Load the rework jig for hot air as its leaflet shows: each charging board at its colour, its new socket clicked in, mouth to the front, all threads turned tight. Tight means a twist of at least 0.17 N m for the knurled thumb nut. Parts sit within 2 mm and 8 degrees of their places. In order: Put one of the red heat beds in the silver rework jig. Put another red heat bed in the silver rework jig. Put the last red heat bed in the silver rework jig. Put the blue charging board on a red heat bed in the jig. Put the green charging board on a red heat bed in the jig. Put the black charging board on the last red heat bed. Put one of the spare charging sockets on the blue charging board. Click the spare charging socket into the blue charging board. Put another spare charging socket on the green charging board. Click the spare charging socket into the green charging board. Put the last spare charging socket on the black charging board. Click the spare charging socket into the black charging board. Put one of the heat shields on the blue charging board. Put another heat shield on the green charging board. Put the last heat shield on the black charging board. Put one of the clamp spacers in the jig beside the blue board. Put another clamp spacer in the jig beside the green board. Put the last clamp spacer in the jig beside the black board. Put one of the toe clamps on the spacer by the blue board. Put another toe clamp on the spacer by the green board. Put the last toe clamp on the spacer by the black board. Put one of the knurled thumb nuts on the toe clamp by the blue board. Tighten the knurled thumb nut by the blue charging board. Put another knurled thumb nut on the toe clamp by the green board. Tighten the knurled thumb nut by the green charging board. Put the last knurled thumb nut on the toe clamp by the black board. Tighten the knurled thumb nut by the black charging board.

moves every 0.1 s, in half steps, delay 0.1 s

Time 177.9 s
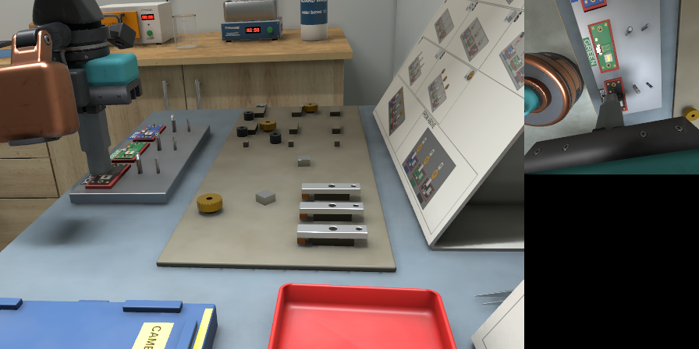C523 R451552381500600500599500490000

R499494506501500498512
R500496507
hold
hold
R497498501
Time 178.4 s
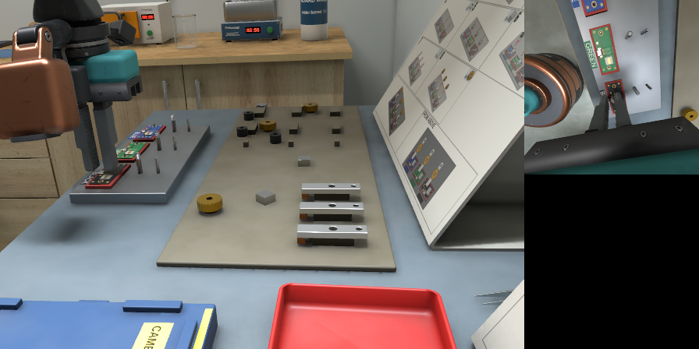C523 R451552382500600500599500490012

R497500501
R497504501
R498506499
R498506499
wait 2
R497500501500500500497
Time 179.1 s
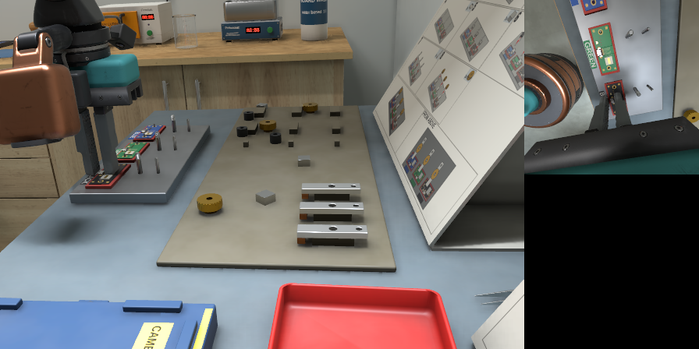C523 R451553382501600500599499490012

hold
R497500501500500500497
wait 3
R497496501
R497494501
R497492501
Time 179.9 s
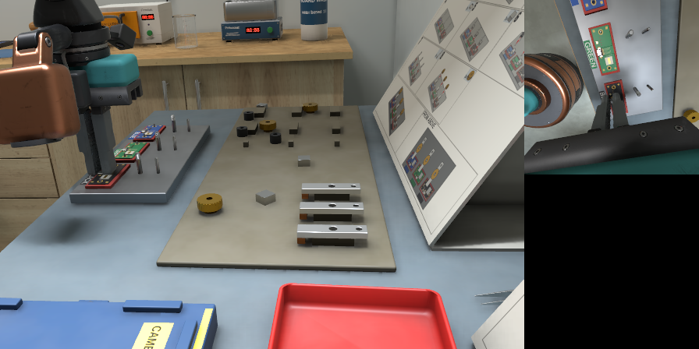C523 R451553382501600500600499490007

R497492501
hold
R497494501
hold
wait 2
R497498501
